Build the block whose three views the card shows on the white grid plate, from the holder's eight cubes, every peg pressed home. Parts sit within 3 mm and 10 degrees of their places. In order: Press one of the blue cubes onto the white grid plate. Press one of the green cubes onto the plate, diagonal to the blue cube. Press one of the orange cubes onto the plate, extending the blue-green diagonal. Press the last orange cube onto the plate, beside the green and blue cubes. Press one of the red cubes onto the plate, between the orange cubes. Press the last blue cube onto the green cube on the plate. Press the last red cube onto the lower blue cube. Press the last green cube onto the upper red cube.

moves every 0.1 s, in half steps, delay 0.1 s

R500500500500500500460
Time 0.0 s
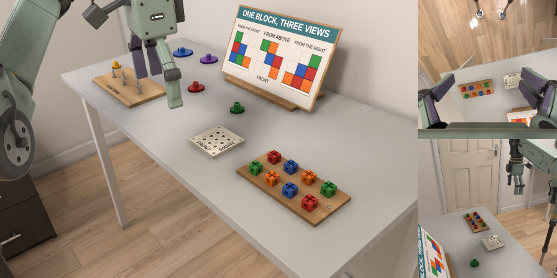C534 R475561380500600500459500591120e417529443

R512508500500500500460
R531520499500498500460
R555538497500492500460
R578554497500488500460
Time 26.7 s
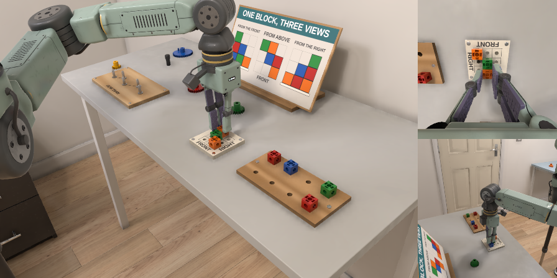C534 R498608430500600500439500579021e411556452

hold
R500496500
R500486500
R500484500500500500474
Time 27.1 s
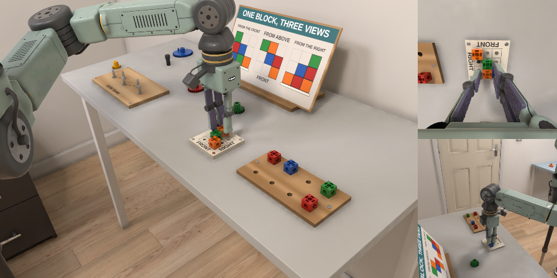C534 R498608430500600500439500579026e411556452

R500490500
hold
hold
hold
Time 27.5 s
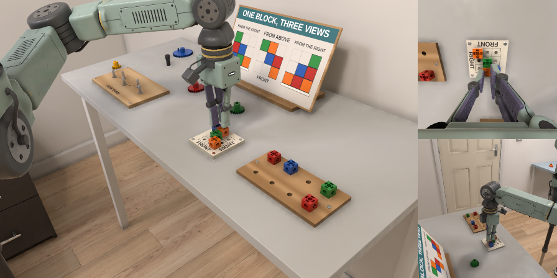C534 R498605430500600500439500579008e411555452

hold
R500506500
R502516501
R502524501
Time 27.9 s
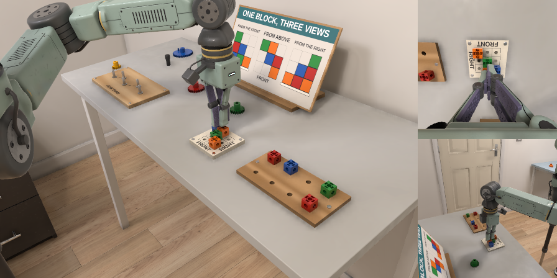C534 R498606430500600500439500579000e411555452

R500530500
R500528500
R500524500
hold
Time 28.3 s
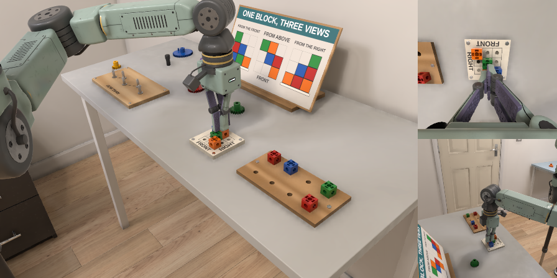C534 R498609430500600500439500579000e411557452

hold
R500504500
R503486495500498500525
R514470471500488500500
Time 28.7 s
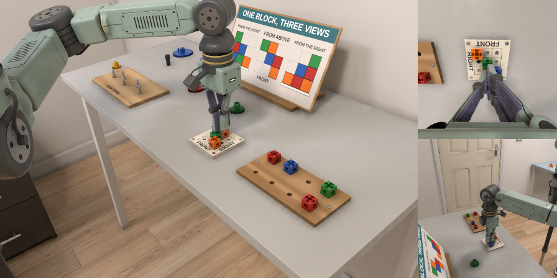C534 R498608430500600500439500579000e411556452

R531462442500470500500
R549476415500442500500
R560490396500418500500
R565496387500406500500
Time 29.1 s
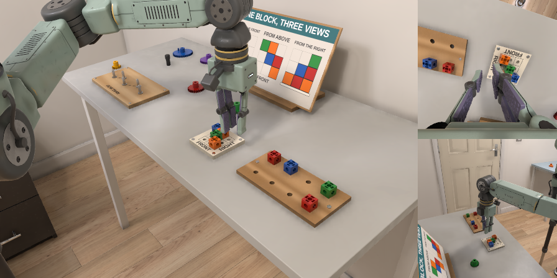C534 R506602416500600500417500556026e420550450

R567498384498402499500
R566500386498402499500
R566500386499402497500e602480448
R563500391501410498500e597500448
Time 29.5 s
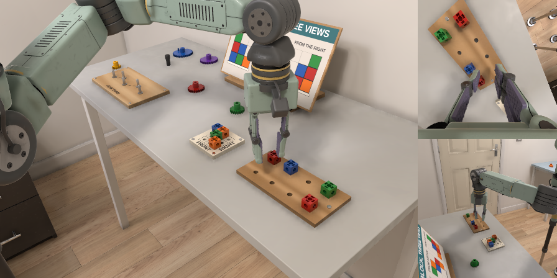C534 R521602390499600500401499485031e443542442

R557504397498418499500
R543514421498448499500
R529520450499478497500
R516514477
